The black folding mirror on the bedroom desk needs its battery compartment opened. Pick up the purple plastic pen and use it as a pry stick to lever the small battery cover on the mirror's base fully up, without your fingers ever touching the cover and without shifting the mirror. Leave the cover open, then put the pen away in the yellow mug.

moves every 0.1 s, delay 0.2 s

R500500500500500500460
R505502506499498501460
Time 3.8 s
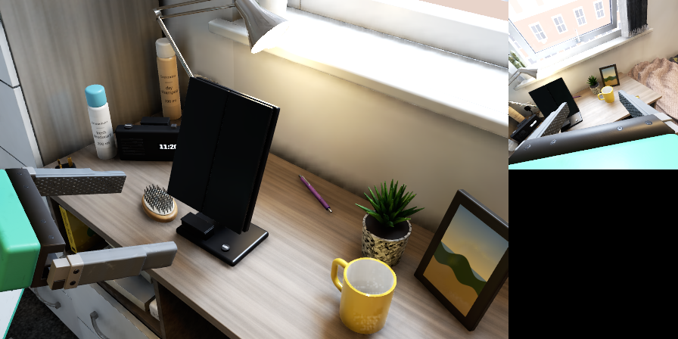C535 R473588353574539555556510418110e383513362

R512507514498496502460
R521512526496492504500
R528516535495490505460
R533518541494488505466
R535520543493488505500
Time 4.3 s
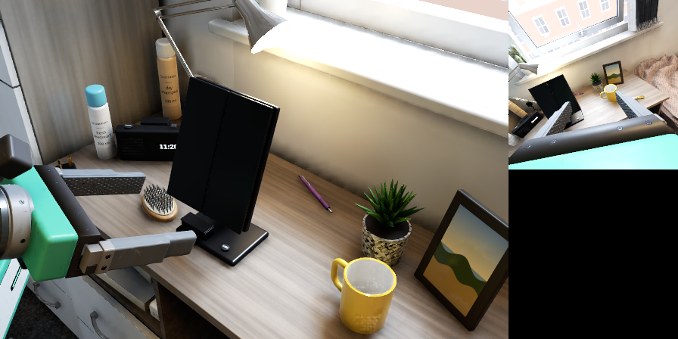C535 R480592361567544560563509423089e380512356

R535521544493488505500
R535521544493488504500
R535521544493487504500
R536521544492487504500
R535520544492487503500
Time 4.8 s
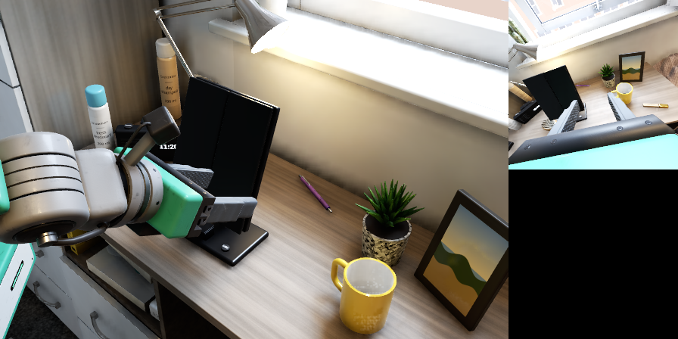C535 R497602381549556567577508437064e396511342

R534520544493487503500
R534521545493487502500
R534521545493487502500
R532521546493488501500
R531521546494488501500
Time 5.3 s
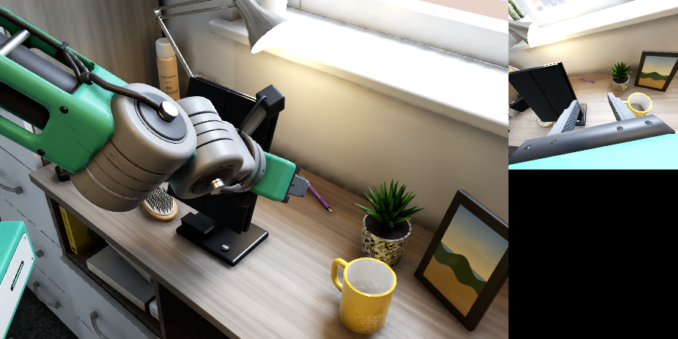C535 R512611400532566568588506453064e416515342

R529522547495488500500
R527524548496487500500
R524526549496488499500
R521529549495488499500
R517532549495490499500
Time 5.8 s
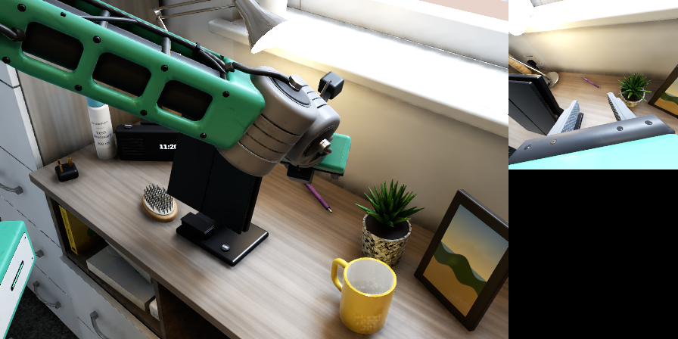C535 R526621421516572567596504472064e439527350

R514535547495491499500
R509539544495493499500
R505544541494494499500
R501549536494497499500
R498552531494499499500
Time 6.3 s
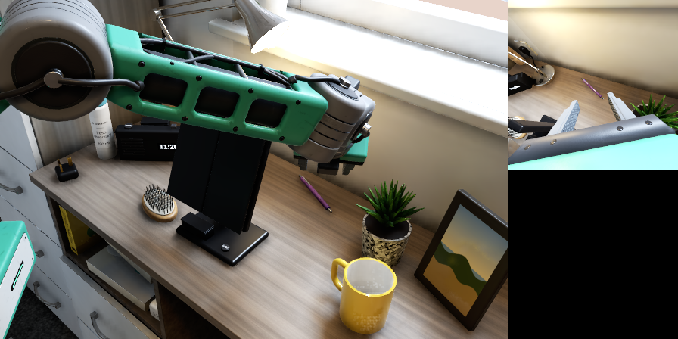C535 R533637443506578562599502487064e455548363

R496548524494500499500
R496539517495501499500
R497526509
R499513504499501499500
hold
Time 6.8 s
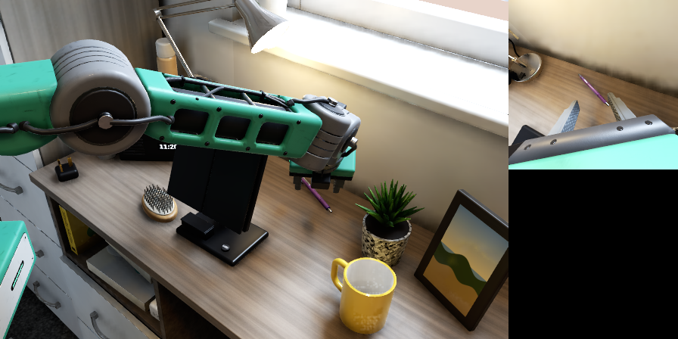C535 R532660456505584554599501489064e458566375

hold
hold
R500509506
R501518512500500499500
R500525516
R502522515
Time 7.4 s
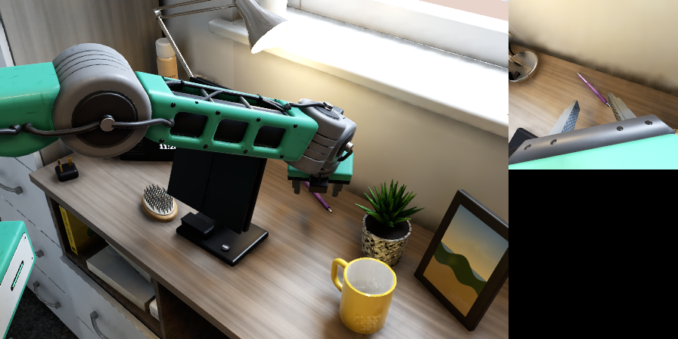C535 R532661456506584554599500488064e458567375

R501518511
R501514508
R500508505
hold
hold
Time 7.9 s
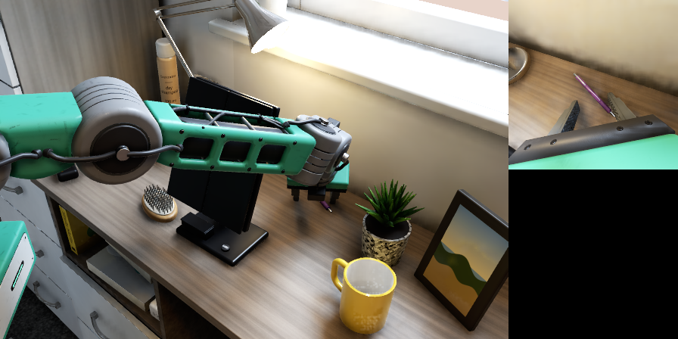C535 R533671463506584554599500489064e459579379

R501501501500500500460
R501501501500500500460e498504499
R501501501500500499460e499503500
Re498500501
hold
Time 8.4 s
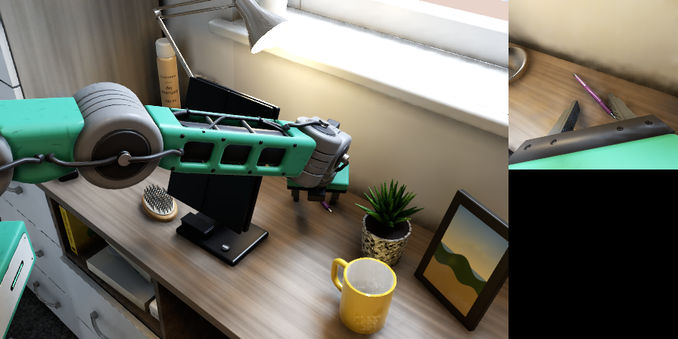C535 R533671463506584554599500489064e459580379

R502501500500501500460
R501501499500500500460
R501501499500500500463
hold
R501501500
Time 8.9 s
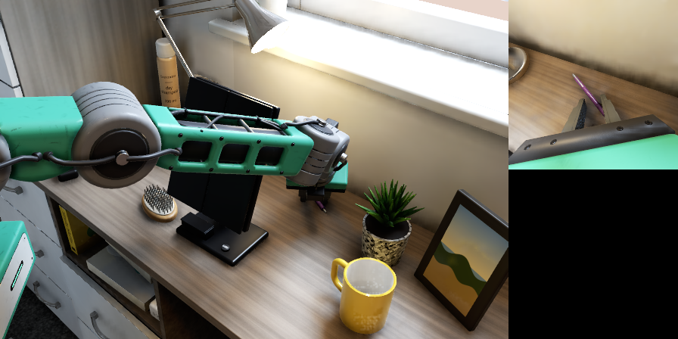C535 R532671463507584554599499489028e459580379

hold
hold
R499503500
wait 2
R498491496499497501500
R496479490497493501500
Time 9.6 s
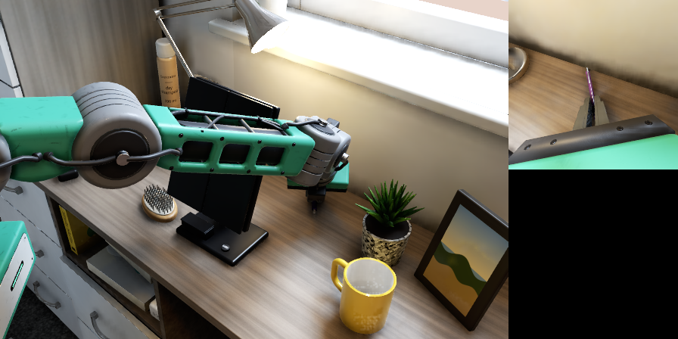C535 R533671463507584554599499489008e459580379

R495465478495490501500
R492461465493489501500
R493469451493491500500
R492480443494494500500
R491492438494498501500
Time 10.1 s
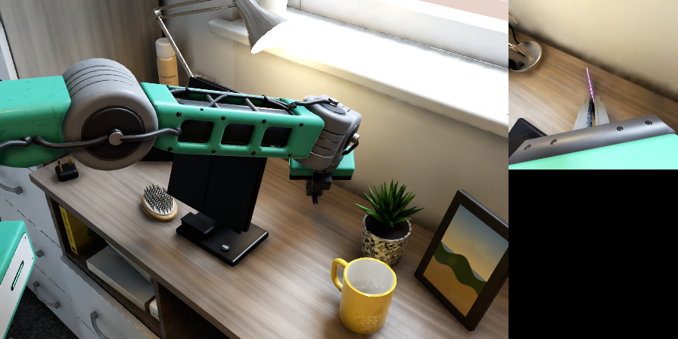C535 R530658451500588548600499502008e459567374

R488497438494501501500
R481501440495504501500
R474502442496506500500
R466502446496508500500
R461502452496509501500
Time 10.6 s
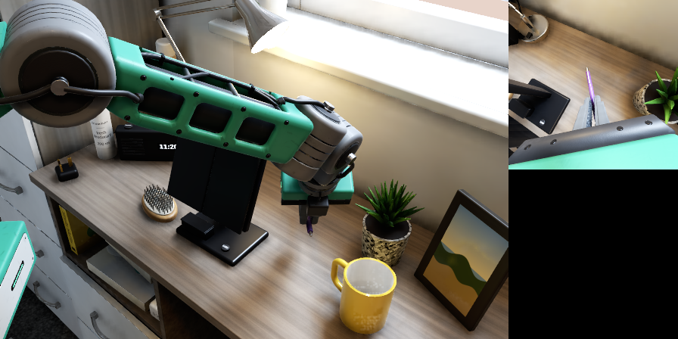C535 R524656426500590543600499500008e454551365

R455502457497510501500
R452502460498510501500
R449502464498511501500
R447501468498511501500e459475487
R444501475498511501500e457477489
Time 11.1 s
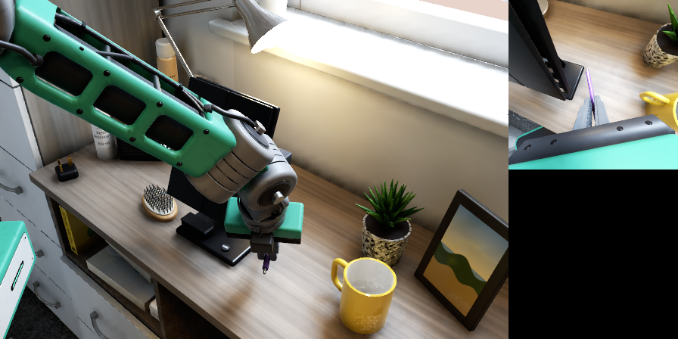C535 R502657404507592539599499483008e436530355

R442500481498511501500e456479491
R441501492499511501500e458480495
R440503502499512501500e459484498
R443506515500512501500e465490503
R449508524500512501500
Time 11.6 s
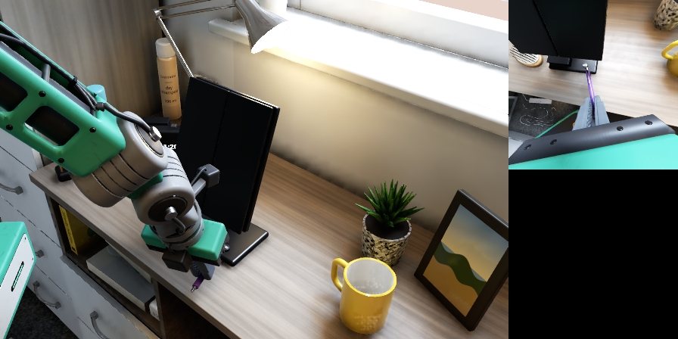C535 R478657397513593535594499467008e419522352

R461509527500509501500
R473508524500506500500
R486505515501503500500
hold
hold
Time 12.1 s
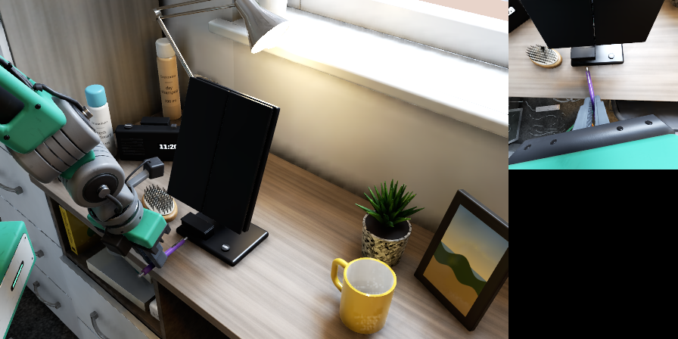C535 R459661408518593533588500453008e408519355

hold
hold
R503501505
R505503510499501500500
R507503513
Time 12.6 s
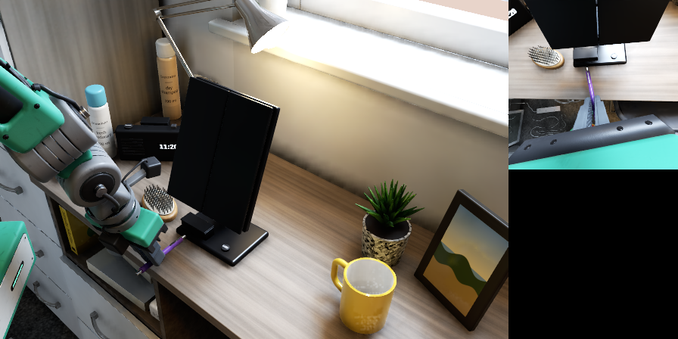C535 R458661409518593533588500452008e408519356

R506502512
R505500508
R503499505
R501496502
R501493501
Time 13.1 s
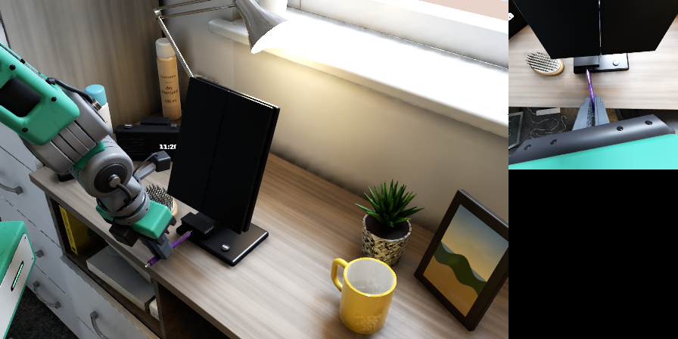C535 R461662414518593532588500452008e410521359

R501491502
R502490502
R503490504
R504490505
R506490508
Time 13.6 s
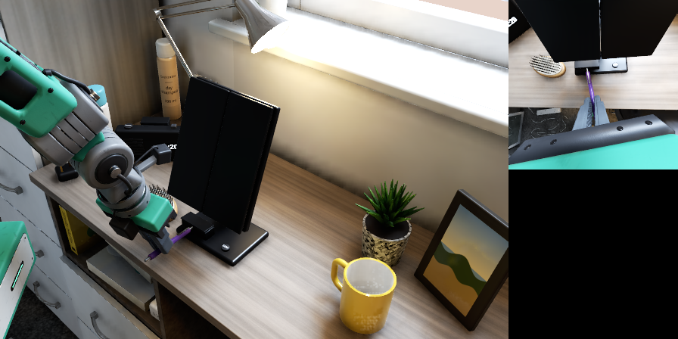C535 R461659414518593532588500452008e409519358

R507490510501500499500
R507494510
R507496509
R507498508
R505499506
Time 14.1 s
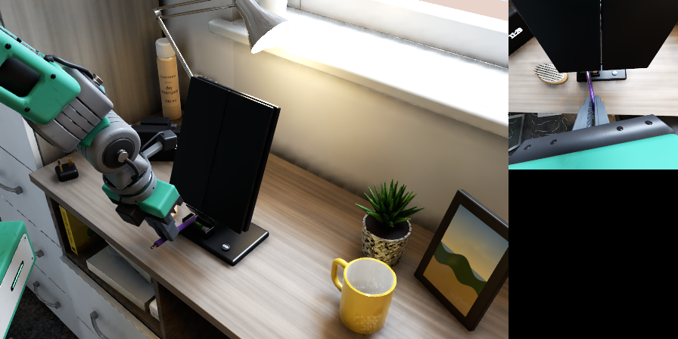C535 R464655418519593533588500452008e408518358

R503500504
hold
hold
R501500501
R501500502
hold
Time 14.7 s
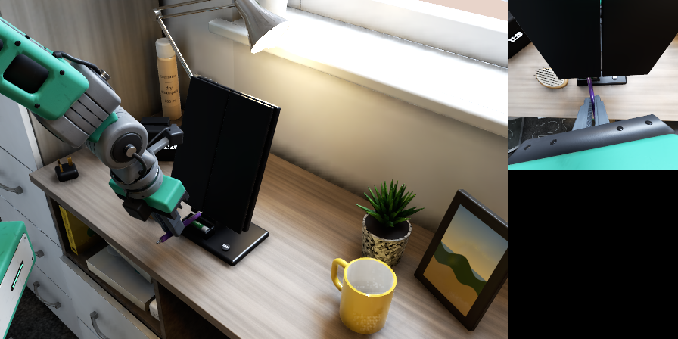C535 R466655420518593533588500452008e410519360

hold
hold
R495501490
R489501478501501500500
R480501462
R477497454500499500500
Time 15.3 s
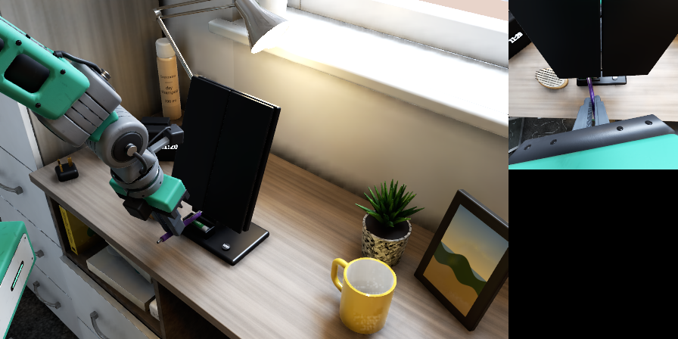C535 R466655420519593533588500452008e409519359

R480489450498494497500
R489477453497488493500
R504464462495482487500
R517455473493477484500
R530455482491474482500
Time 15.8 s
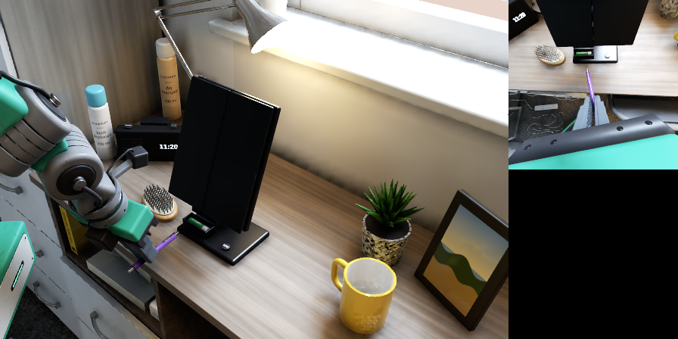C535 R457649398521592534591494460008e391513345

R539460487489473481500
R548469493487473481500
R553475497486473480500
R557482500485474481500
R559487502484475481500
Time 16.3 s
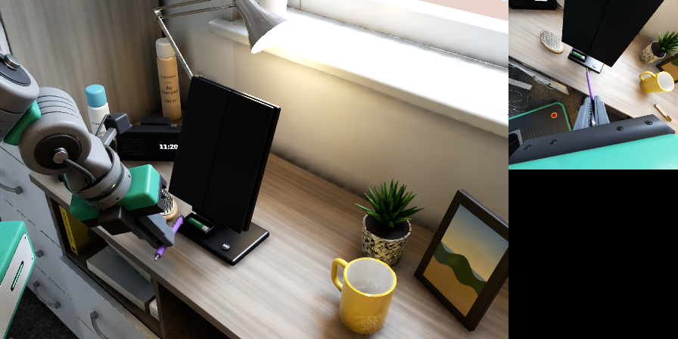C535 R470632391533589531594466499008e382512341

R561489504482476482500
R561491505481477483500
R561491505480477484500
R562492506479477484500
R562492506478478486500
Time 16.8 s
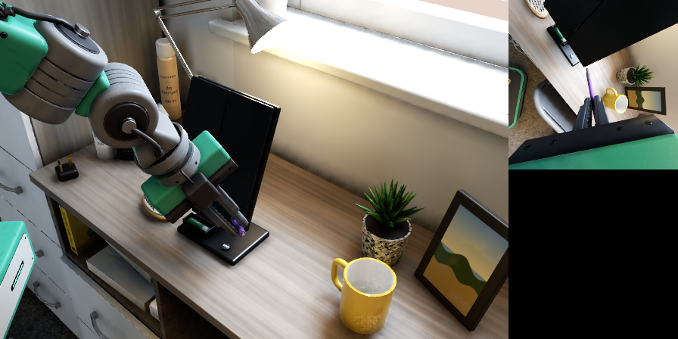C535 R501625391547585522569449551008e401513348

R561492505476479487500
R560492503475479488500
R558494500475480489500
R557497496474480491500
R555499493474481492500
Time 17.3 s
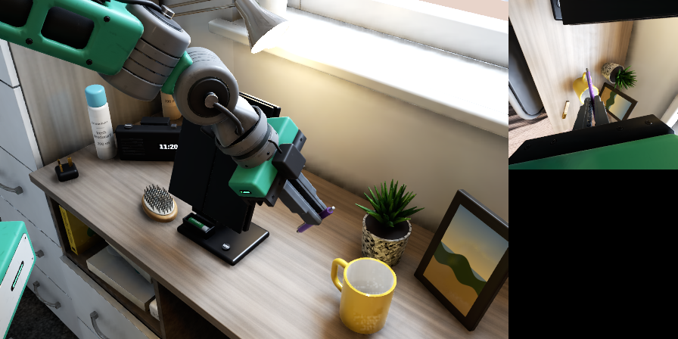C535 R527622392557582510538463585008e415517355

R546501492477484494500
R535501492483489495500
R519501494490494497500
hold
hold
